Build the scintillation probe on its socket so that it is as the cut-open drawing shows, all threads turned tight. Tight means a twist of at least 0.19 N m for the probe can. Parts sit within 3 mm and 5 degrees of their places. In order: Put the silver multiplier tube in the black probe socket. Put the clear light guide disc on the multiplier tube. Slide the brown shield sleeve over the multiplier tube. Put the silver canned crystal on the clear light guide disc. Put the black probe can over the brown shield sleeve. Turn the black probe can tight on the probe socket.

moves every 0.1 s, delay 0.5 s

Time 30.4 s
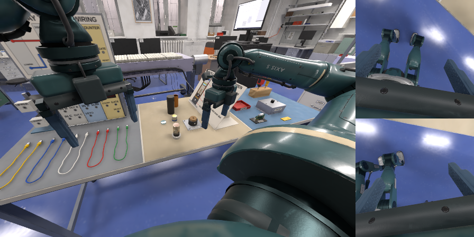C536 R532573337500600500577500564110e601532309 L460549296500600501577500564110e406514248 E460536

hold
B502499497
B507496489
B513491477
B520487466
B526483456
B531479447
B535475439
B538472432
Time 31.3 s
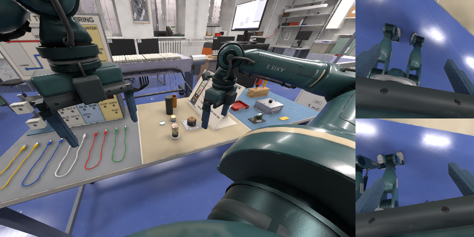C536 R532572337500600500577500564110e600532309 L460549296500600501577500564110e406514246 E460536

B541470426
B543469423
B544468422
B544468422
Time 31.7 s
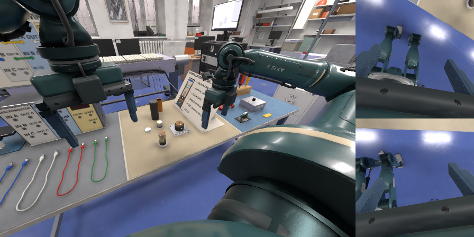C536 R532572337500600500577500564110e599532309 L460549296500600501577500564110e406514243 E460536

B543469424
B541470427
B539472431
B535475438
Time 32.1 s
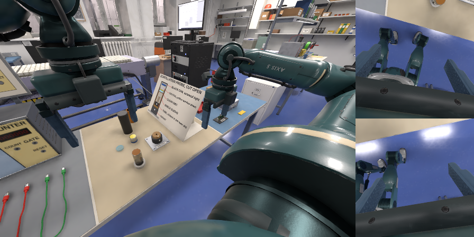C536 R532573337500600500577500564110e599532309 L460549296500600501577500564110e406514242 E460536

B530479446
B525483455
B520487465
B514491476
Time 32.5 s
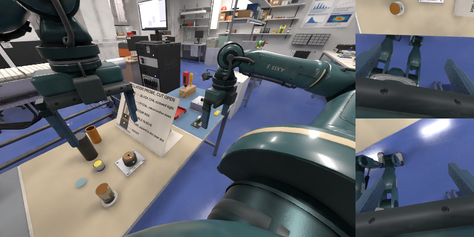C536 R532573337500600500577500564110e599532309 L460549296500600500577500564110e406514242 E460536

B508495487
hold
hold
hold
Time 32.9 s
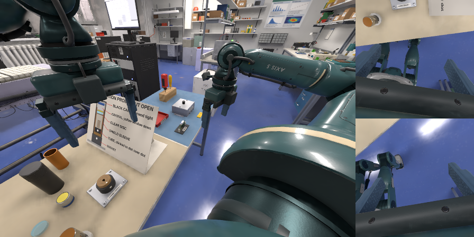C536 R532573337500600500577500564110e600532309 L460549296500600500577500564110e406514245 E460536

hold
hold
E507501
E529502
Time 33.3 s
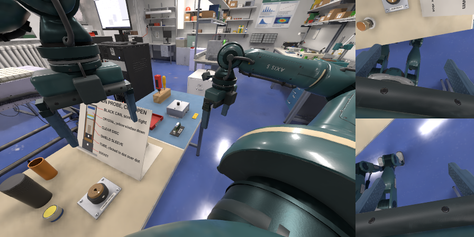C536 R532573337500600500577500564110e601532309 L460549296500600500577500564110e406514248 E460536

E561505
E595508
E621510
E636512
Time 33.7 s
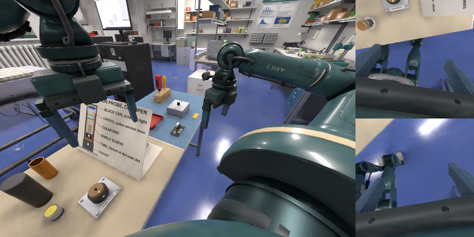C536 R532573337500600500577500563110e601532309 L460549296500600501577500564110e406514248 E460536

E638512
E626511
E600508
E565505
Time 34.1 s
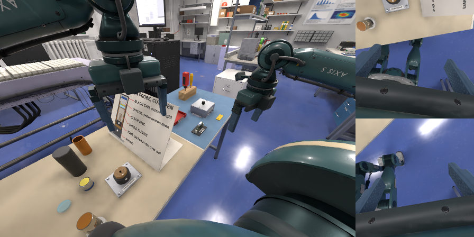C538 R561572323500600500592500540110e620531278 L480548304500600501591500541110e415514272 E476537

hold
hold
hold
hold
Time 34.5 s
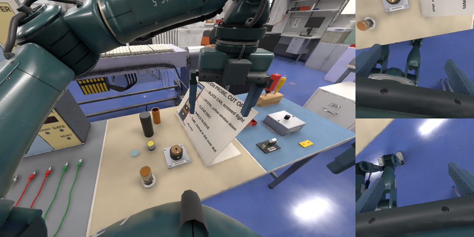C540 R604571272500600500599500484110e628530203 L526547301500600501599500484110e454512309 E509540

hold
hold
R495499502501501503500 L494503501500498500460e492495500
R490498503502501506500 L486507501500495500460e482491501
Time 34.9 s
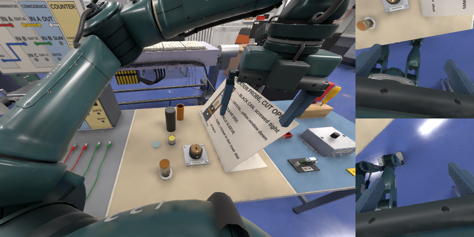C541 R610570254500600500595500468110e623530181 L538547295500600501595500468110e468512315 E518541

R482495506503502511500 L476513503500491500460e473497506
R474493509504503516500 L468521504500488500460e466506511
R467491512504504520500 L462531505500485500500e461513513
R464489513505505522500 L458538505500482500500e457515511
R467490511505504521500 L458541504499481500500
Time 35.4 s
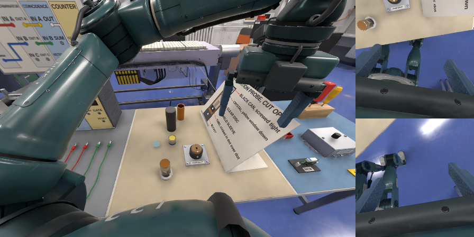C541 R609570254497600501594503467110e622530181 L536547295500600501595500470104e467511315 E518541

R472491509504503518500 L459543504499481500500
R479493507502503514500 L460545504500482501500
R486496505501502509500 L461545504500482501500e463526502
R494499503501501504500 L462544504500482501500
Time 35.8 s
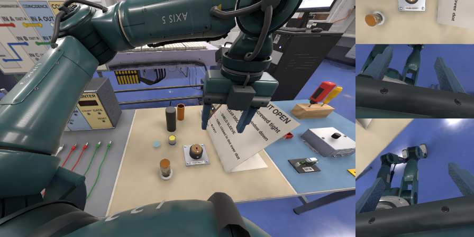C541 R597567259473596507589528463110e623532182 L522558297501600501599500490068e453513319 E518541

R498500501 L463543504500483500500
L467537504500485500500
L474529503500488501500
L484520502500493501500
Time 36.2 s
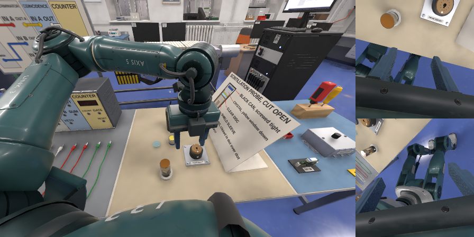C541 R586563262451586514577550461110e623533182 L504578299500600501598500518059e434522322 E518541

L491512501500497500500
L496505500
hold
hold
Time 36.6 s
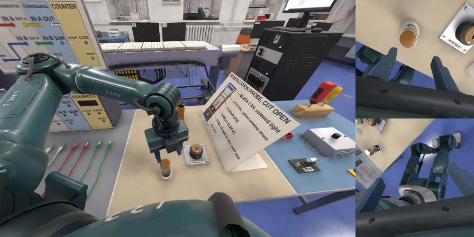C541 R585563263449585515576552461110e624533182 L489595301501600500591500541059e418533321 E518541

hold
L501504500
L501509501500499501500
L501516501
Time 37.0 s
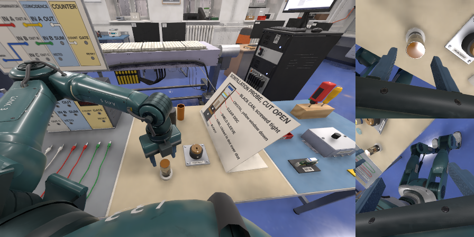C541 R585563263449585515576552461110e623533182 L486599301501600500589500545059e413536319 E518541

L501521500
L501522500
L501519500500500500472
L500513500
L499507500
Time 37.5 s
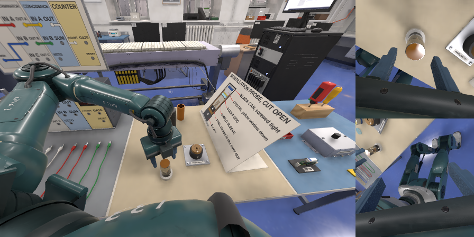C541 R585563263449585515576552461110e623533182 L486602301500600500589500546059e413537320 E518541

hold
hold
hold
hold
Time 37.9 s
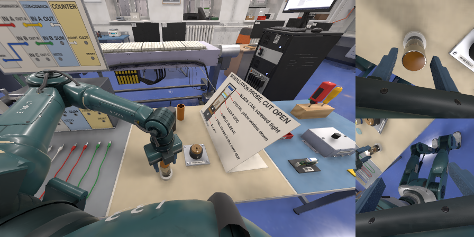C541 R585563263449585515576552461110e623533182 L486611301499600500589501546052e415542321 E518541

L500500500500500500494
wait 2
L500496500
L501490500
L502481501500502500500e499486500
L504474503500504500500
L510469507500509500500
L518469513500516500500
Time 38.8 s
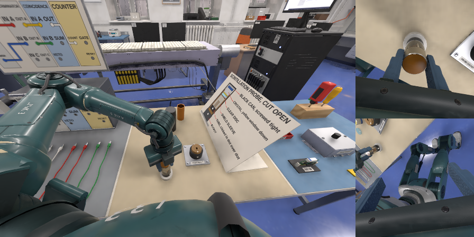C541 R585563263449585515576552461110e623533182 L486612301500600500589500546037e415543321 E518541

L528472520500525500500
L535478525499531500500
L540485528499534500500
L542492530500536499500
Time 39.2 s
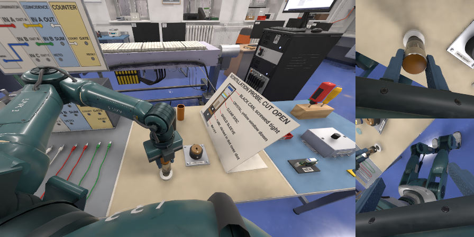C541 R585564263449585515576552461110e623532182 L487605302500600500590500544037e415539320 E518541

L539501528500533499500
L534508525501529499500
L525512519501522499500
L516514512501515500500
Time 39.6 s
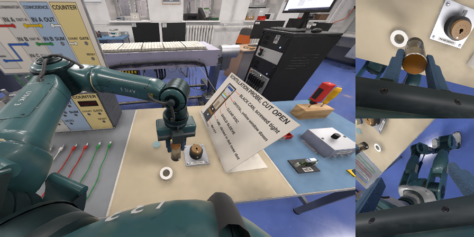C541 R585564263450585515576552461110e623532182 L498593310499600500599501511037e424534323 E518541

L508511506501508500500
L502507502
L500503501
hold
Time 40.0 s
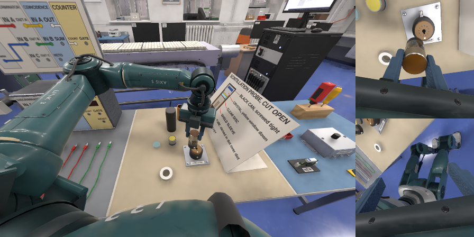C541 R585564263450585515576552461110e623532182 L515592321500600499593500463037e440536326 E518541

hold
hold
L500501499
L500502499e500499500
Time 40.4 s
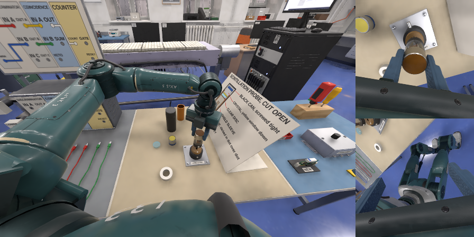C541 R585564263449585515576552461110e623532182 L520597325500600500586501450037e444538326 E518541

Re500503501 L500504499e501498500
L500505499
L500505500
L500505500
L500506500500501501500
L500506500
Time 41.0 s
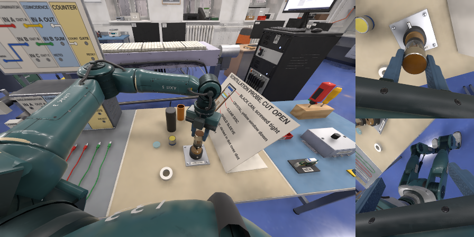C541 R585564263449585515576552461110e623532182 L520598324500600500587500450037e444538326 E518541

L500505500500500500500
L500505500
L500505500
L500505500
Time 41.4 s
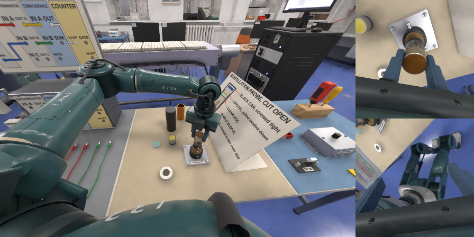C541 R585563263450585515576552461110e623532182 L520599324500600500587500450037e445538326 E518541

L500504500
L500504500
hold
hold
